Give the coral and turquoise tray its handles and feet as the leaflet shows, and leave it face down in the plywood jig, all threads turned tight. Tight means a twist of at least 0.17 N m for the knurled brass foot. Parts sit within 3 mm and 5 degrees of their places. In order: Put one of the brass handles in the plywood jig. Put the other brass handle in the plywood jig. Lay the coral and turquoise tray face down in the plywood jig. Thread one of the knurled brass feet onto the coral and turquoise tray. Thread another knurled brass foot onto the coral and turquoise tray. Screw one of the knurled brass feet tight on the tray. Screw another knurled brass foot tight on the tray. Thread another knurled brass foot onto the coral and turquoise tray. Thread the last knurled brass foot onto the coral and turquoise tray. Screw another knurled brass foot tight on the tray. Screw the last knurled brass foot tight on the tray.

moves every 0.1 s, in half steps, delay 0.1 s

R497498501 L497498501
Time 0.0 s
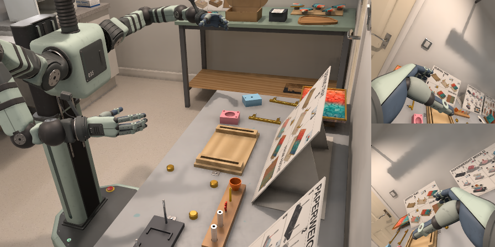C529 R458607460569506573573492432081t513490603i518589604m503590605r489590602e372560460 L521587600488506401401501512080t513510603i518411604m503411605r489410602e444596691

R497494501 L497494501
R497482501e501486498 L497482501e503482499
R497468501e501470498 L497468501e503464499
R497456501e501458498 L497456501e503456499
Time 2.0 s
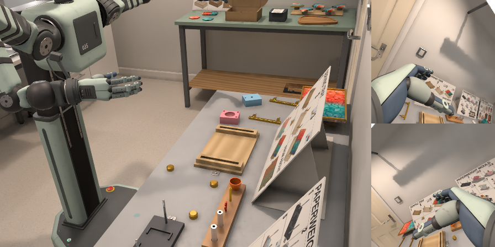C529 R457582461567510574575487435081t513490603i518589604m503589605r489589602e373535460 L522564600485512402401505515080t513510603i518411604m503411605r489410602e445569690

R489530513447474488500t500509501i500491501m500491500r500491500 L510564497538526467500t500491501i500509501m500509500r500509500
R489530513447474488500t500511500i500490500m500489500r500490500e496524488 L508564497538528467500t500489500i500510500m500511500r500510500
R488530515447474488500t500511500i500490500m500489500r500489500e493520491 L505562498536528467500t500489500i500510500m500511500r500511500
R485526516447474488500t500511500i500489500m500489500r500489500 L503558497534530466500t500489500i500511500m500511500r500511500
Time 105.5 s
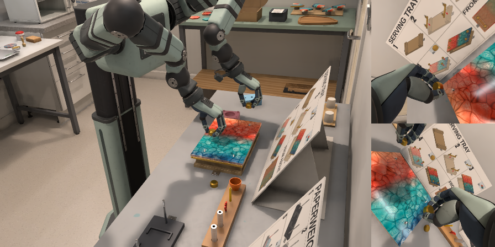C529 R512640487499600500599501488016t513525604i518554605m503554605r490549602e459543450 L547639526500600500401500512016t513476604i517446605m503447605r490452602e540540559

R491502507501422498500e440502471 L502506505500422500500e434488430
R492504510503412499500e451516471 L504506506501412498500
R491508507503406499500 L503508503503408499500e465524452
R490508505503404499500 L502510501502406501500e476530461
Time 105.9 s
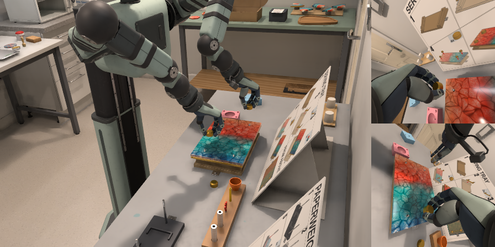C529 R510642488499600500587501550016t513525604i518554605m503554605r490549602e449544445 L548641526500600500414500450016t513476604i517446605m503447605r490452602e529541546

R488508504503404499500 L499510502500406500500e486534469
R489506507501404498500 L500510506500406500500e493540474
R488508510500406500500 L502508507502406501500e495540479
R488508510500406500500 L502508505502406501500e496540481
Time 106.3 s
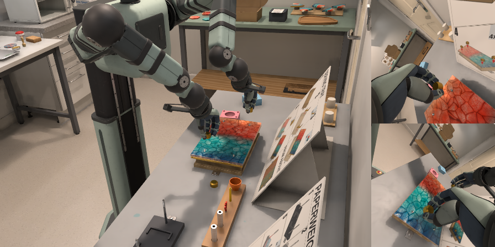C529 R507644489500600500532500595016t513525604i518554605m503554605r490549602e457545448 L548643526500600500469500405016t513476604i517446605m503447605r490452602e527549541

R492506505500406500500 L501508503500408500500e505540487
R495506502500406500500 L499508502500408500500e517538500
R497508503500406500500 L499508504500406500500e528534511
R498508506500404500500 L498508506502406501500e543532527
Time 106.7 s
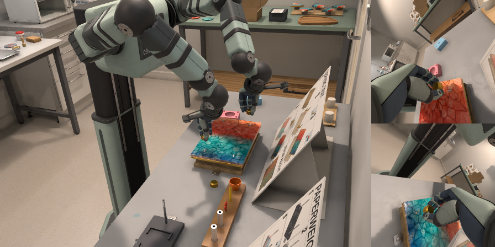C529 R506646489500600500461500592016t513525604i518554605m503554605r490549602e473543461 L548646526500600500539500408016t513476604i517446605m503447605r490452602e531556541

R500506504500406500500 L500508506502408501500e553526541
R500506504500412500500e570498614 L500508506500412500500
R499504504500434500500 L498504506500434500500
R499500502498468499500 L496500505500466500500
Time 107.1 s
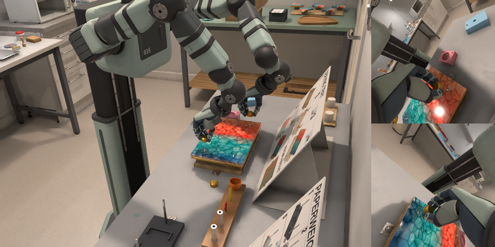C529 R506648490500600500414500552016t513525604i518554605m503554605r490549602e488542483 L549647527500600500585500448016t513476604i517446605m503447605r490452602e543561553

R496500499498490499500 L494498500
R495500496500498500500 L493498497500498500500
hold
hold
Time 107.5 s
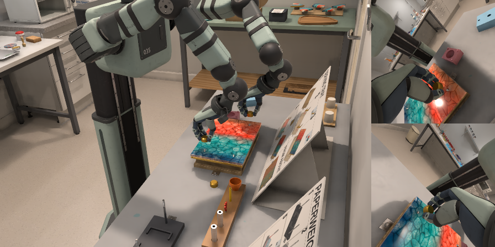C529 R506648489500600500412500548016t513525604i518554605m503554605r490549602e488542485 L548647526500600500588500452016t513476604i517446605m503447605r490452602e545562555

hold
hold
L497498501
hold
